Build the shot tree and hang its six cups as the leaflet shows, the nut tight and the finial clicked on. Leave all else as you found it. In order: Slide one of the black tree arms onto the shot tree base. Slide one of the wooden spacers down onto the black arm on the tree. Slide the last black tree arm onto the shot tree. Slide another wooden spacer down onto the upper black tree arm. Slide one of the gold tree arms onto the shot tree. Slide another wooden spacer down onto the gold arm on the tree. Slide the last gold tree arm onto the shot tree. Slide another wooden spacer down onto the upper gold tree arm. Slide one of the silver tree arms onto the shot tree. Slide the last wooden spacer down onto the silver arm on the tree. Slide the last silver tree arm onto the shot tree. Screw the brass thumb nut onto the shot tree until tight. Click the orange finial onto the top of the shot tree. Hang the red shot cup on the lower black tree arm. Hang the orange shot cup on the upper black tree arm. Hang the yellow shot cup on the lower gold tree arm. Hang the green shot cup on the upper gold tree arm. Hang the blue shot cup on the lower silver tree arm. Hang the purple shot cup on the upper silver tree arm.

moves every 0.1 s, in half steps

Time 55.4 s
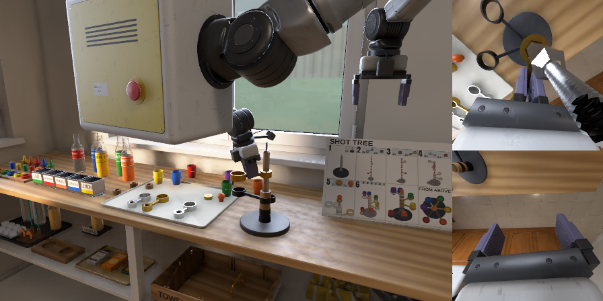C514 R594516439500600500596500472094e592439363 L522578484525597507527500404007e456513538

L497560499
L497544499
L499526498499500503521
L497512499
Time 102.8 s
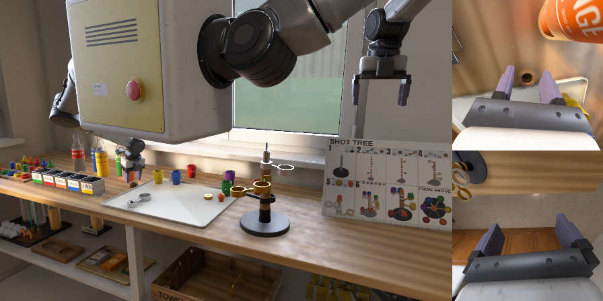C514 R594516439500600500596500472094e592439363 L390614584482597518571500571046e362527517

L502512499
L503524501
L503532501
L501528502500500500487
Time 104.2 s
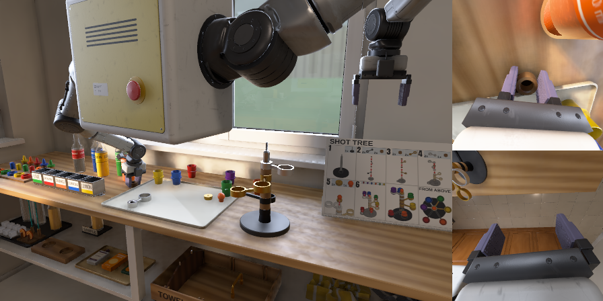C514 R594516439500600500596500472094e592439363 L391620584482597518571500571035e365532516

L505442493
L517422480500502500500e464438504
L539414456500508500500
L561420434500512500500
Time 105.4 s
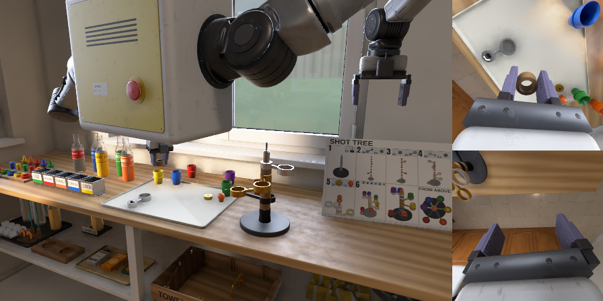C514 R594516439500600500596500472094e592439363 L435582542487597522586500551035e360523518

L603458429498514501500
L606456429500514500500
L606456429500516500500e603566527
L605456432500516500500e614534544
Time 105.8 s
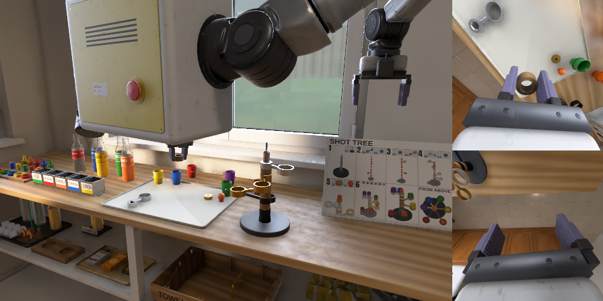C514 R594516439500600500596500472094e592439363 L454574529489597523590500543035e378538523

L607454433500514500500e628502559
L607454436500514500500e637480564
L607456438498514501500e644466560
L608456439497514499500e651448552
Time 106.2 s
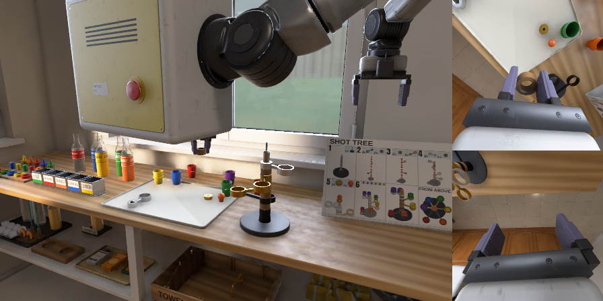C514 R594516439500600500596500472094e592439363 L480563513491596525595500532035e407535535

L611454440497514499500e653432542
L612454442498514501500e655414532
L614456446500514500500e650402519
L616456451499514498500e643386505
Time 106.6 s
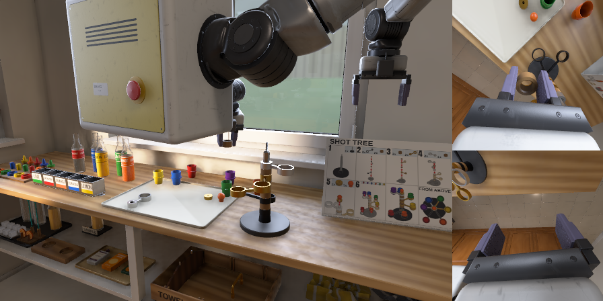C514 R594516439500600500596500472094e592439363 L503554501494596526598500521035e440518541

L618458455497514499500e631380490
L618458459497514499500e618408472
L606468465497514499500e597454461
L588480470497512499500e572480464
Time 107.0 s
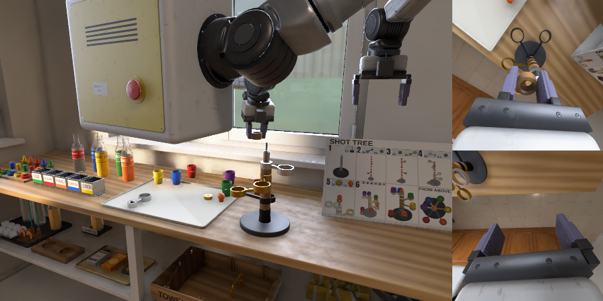C514 R594516439500600500596500472094e592439363 L526546493496596526599501511035e466499536

L559494480e548498471
L533504490499504498500
L513506496
hold
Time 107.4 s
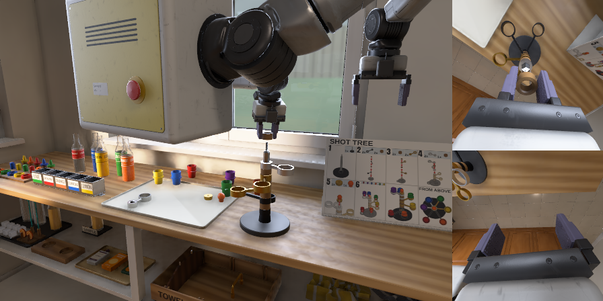C514 R594516439500600500596500472094e592439363 L533546490497597526600500509035e472499532

L500502500
hold
L500502500
L500510500
L500522500
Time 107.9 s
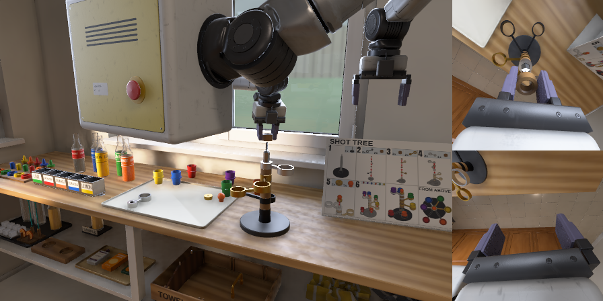C514 R594516439500600500596500472094e592439363 L533547490498597526600500509035e472500532

L500532500
L500538500
L500540500
L500538500
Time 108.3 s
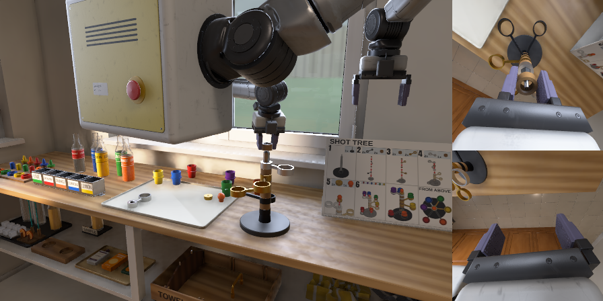C514 R594516439500600500596500472094e592439363 L533556490497597526600500509035e472504531

L500534500506500499500
L500532500513500500500
L500528500526500503500
L501522502536500505500e540490473
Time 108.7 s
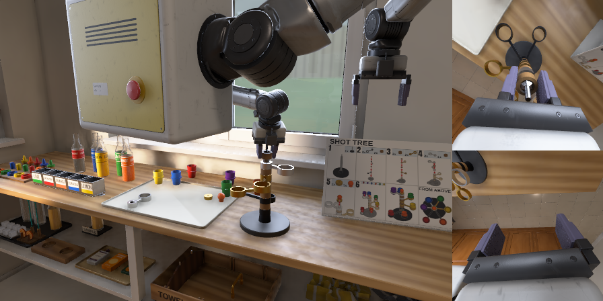C514 R594516439500600500596500472094e592439363 L533562490496592539600500509035e475507529

L502514499533500504500
L502510499523500502512
L500506500
hold
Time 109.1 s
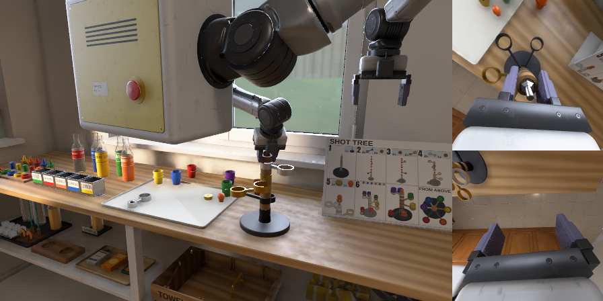C514 R594516439500600500596500472094e592439363 L533564490495586551600500509035e480506525

L500502500
hold
hold
hold
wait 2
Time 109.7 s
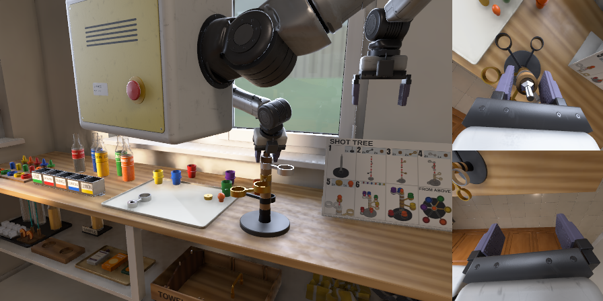C514 R594516439500600500596500472094e592439363 L533564490495586551600500509047e480506525

L501488497
L502470495e509464500
L502444490e517430498
L496422488500500500503e515406499
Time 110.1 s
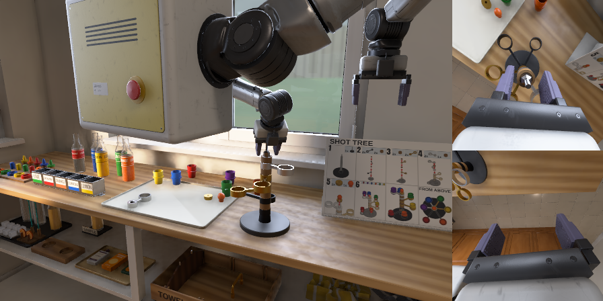C514 R594516439500600500596500472094e592439363 L533558489496586551600500509047e482499525

Re500502500 L482412491500502500500e502392504
L465420502498504501500e482398513
L442450518496508500500e453438535
L420486533494510501500e427476552
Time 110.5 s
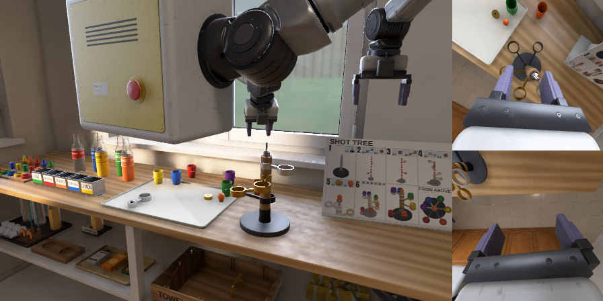C514 R594516439500600500596500472094e592439363 L524542491498587549600500504050e478480528

L405522547494510501500
L399544553494512501500
L398556551494512501500
L396560547492512502500
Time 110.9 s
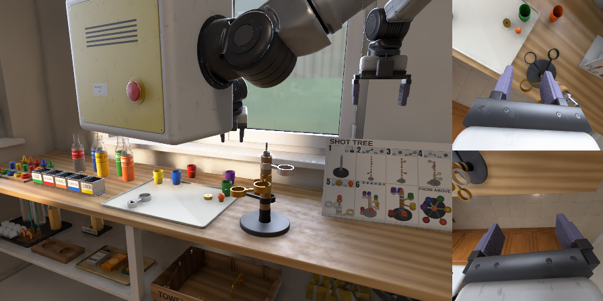C514 R594516439500600500596500472094e592439363 L503552501502589545600500496050e458483541

L395564545492512502500
L396564543494512501500
L398566537494512501500
L397566536494512501500
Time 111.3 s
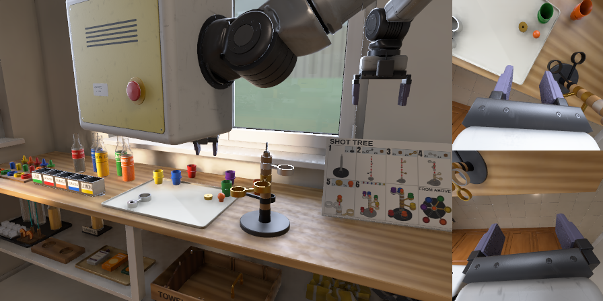C514 R594516439500600500596500472094e592439363 L483564509505591541599500487050e431491548

L396568534494514501500e352548498
L395568532492514502500e335556482
L394570528492512502500e330554464
L394568528494512501500e335546446
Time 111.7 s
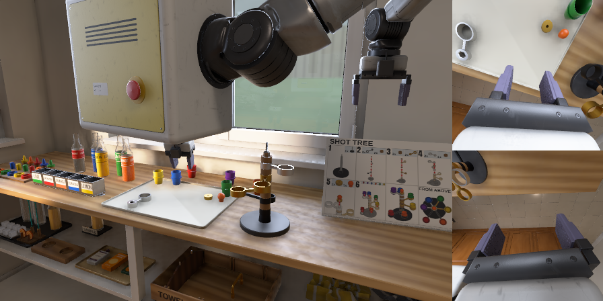C514 R594516439500600500596500472094e592439363 L458580517508594534597500477050e398502545

L394566528494512501500e353526437
L393568527495512503500e369510435
L394566524495512503500e390498436
L392566520494512501500e403490436
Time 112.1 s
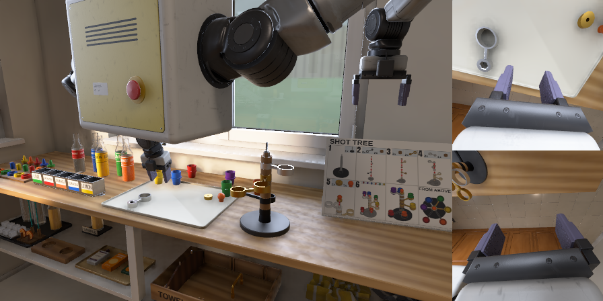C514 R594516439500600500596500472094e592439363 L436594523510595529595500468050e369505532

L389564520494512501500
L393564518495512503500
L407562515495510503500
L426556512495508503500
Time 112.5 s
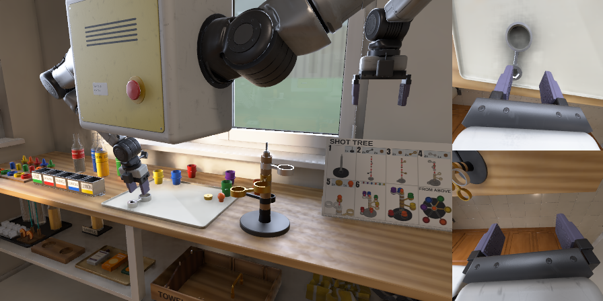C514 R594516439500600500596500472094e592439363 L414608527511596525592500460050e356502522

L453542508496506502500
L476530505
L494516501
hold
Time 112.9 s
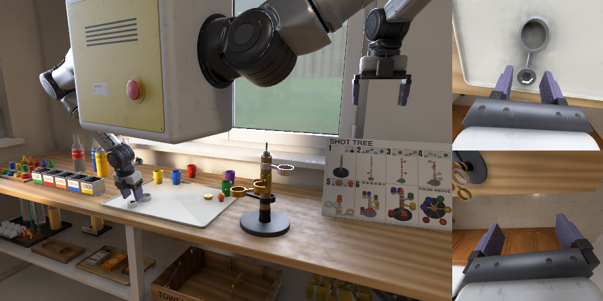C514 R594516439500600500596500472094e592439363 L409613527511597523591500458050e356503521

hold
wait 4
L501500502
hold
hold
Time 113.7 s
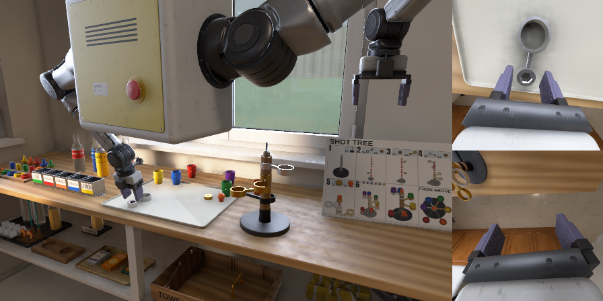C514 R594516439500600500596500472094e592439363 L410613528511597523591500458050e356503521

hold
L500512500
L503524501
L503530501
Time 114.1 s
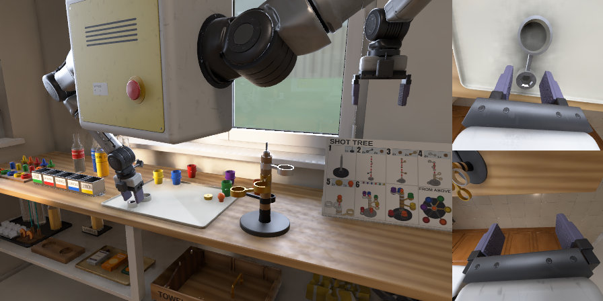C514 R594516439500600500596500472094e592439363 L410617528511597523591500458050e358505522

L500528500500500500484
L497520499
L499510498
hold
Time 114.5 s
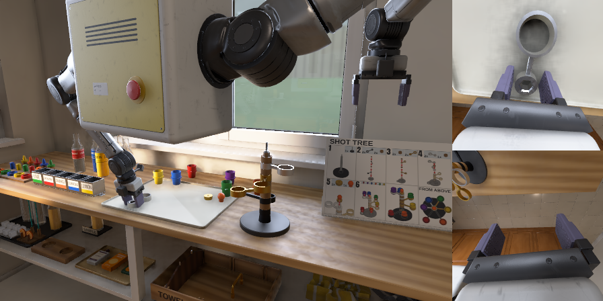C514 R594516439500600500596500472094e592439363 L410620528511597523591500458043e360508524

hold
L500500500
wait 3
L500488500
L500472500
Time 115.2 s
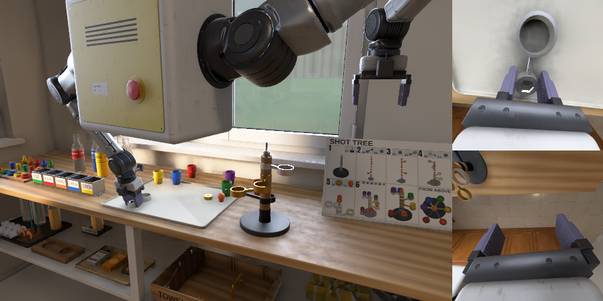C514 R594516439500600500596500472094e592439363 L410620528511597523591500458038e359507523

L507446501500502500500
L521424503500504500500
L551412504500510500500
L580414503500514500500
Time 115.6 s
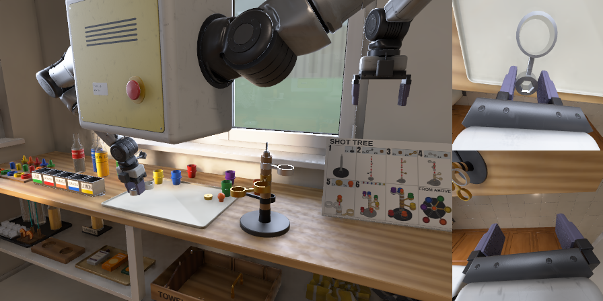C514 R594516439500600500596500472094e592439363 L415605528511597523589500455038e354500520

L604428502500518500500
L614440501499520498500
L619444497499522498500
L619446488500522500500
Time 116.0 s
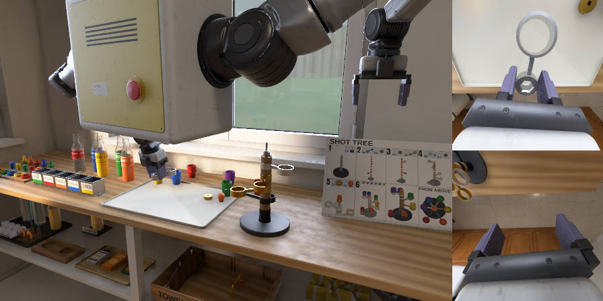C514 R594516439500600500596500472094e592439363 L438591528515597521582500443038e363502528

L616448482500522500500e589510558
L616446478500522500500e598504558
L615446476502522499500e600502553
L615446472502522499500e608502547
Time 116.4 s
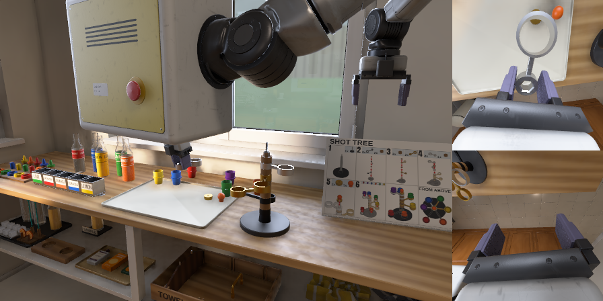C514 R594516439500600500596500472094e592439363 L463579523518597519572500430038e383504539

L614446468500522500500e614494541
L613446466500522500500e621484536
L612446464499522498500
L611446463499522498500
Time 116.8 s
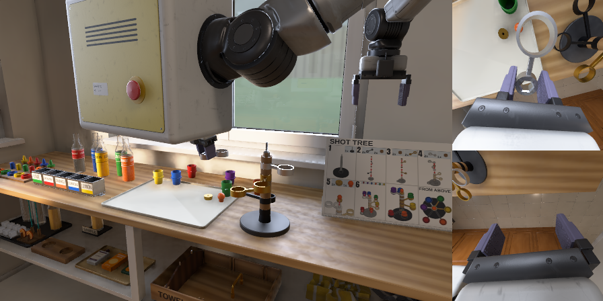C514 R594516439500600500596500472094e592439363 L484569517520597516561501421038e409501547

L609446459500520500500
L609446455500520500500e622472502
L607446451499522498500e619470492
L606446447499522498500e612468487
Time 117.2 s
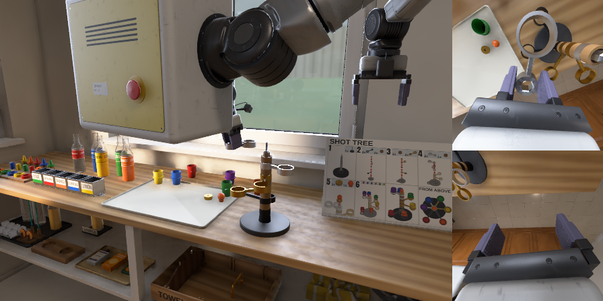C514 R594516439500600500596500472094e592439363 L510556506523597512546500411038e434496547

L600448441500522500500
L596450437500522500500
L583460443499518498500
L566474454499514498500
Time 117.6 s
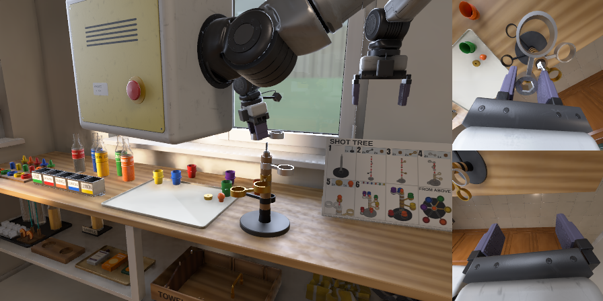C514 R594516439500600500596500472094e592439363 L528547494524597508533500406038e456491541

L543492470500510500500
L522504482500506500500
L508506494
hold
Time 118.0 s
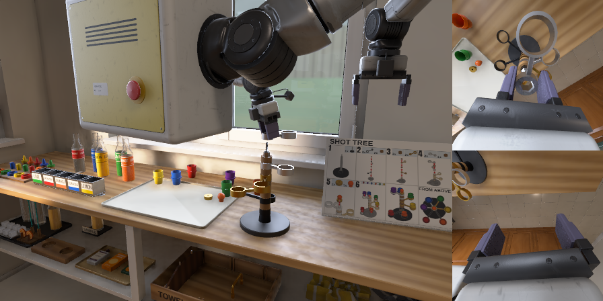C514 R594516439500600500596500472094e592439363 L536546488525597507527500404038e463491538

hold
hold
L500500500
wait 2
L499500498
hold
L500500500
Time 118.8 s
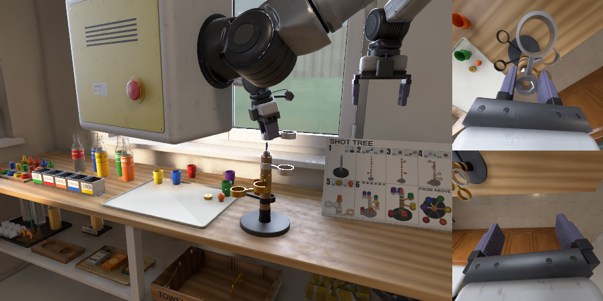C514 R594516439500600500596500472094e592439363 L536546488525597507527500404038e463491538

hold
L500506500
L498516501502502499500e500502500
L498528501e500506500
L500534500e500516500
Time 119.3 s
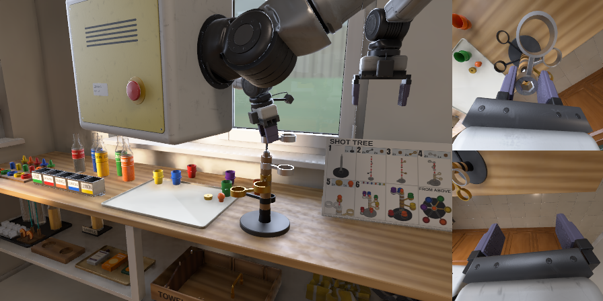C514 R594516439500600500596500472094e592439363 L536549489525597507526500404038e463492538

L500538500
L500538500
L500532500
L500528500
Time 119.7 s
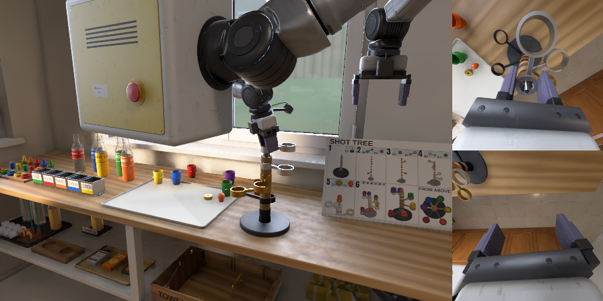C514 R594516439500600500596500472094e592439363 L536557488525597507527500404038e463497538

L500518500500500500512
L500510500
hold
hold
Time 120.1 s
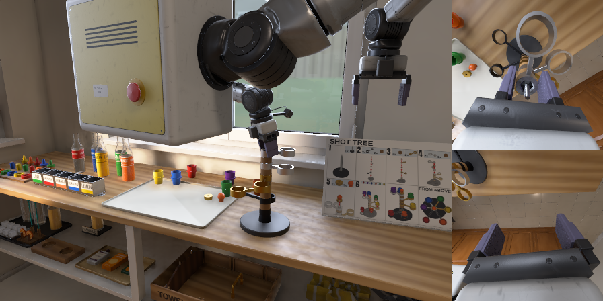C514 R594516439500600500596500472094e592439363 L536560489525597507527500404041e463499537

hold
hold
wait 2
L495490498
L487478496500500500497
